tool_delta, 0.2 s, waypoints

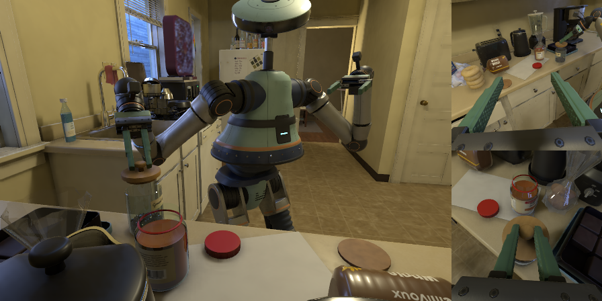R -188 186 520, 30 64 -71, -92 0 -39, 24. L 375 52 814, -62 20 -76, -77 3 64, 80. Camera 348, 0 29 96, 100 0 0

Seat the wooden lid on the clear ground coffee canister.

R489500507500500500476 L500500500
